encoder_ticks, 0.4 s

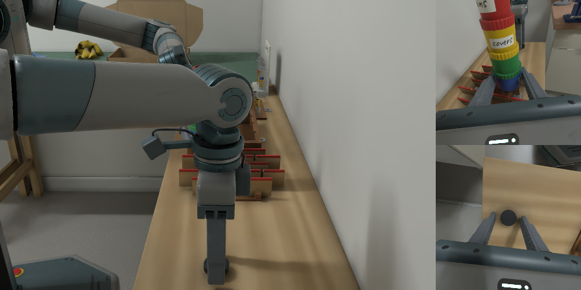R joints 103 87 -111 101 -91 81 30, 458 -619 17, 0 0 -100, 28 96 0, 59. L joints 74 5 -92 100 -129 26 25, 506 -334 92, 8 -91 -41, -100 -9 0, 58. Torso joints 680. Base. Camera 338 -1086 427, 23 88 -41, 97 -25 0
3216,3038,783,3197,1013,2974,2388,59,2887,2102,1006,3187,575,2346,2335,58,680,0,0,2048

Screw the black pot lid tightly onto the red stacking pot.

3213,3038,782,3198,1011,2968,2386,59,2887,2102,1006,3187,575,2345,2335,53,680,0,0,2048
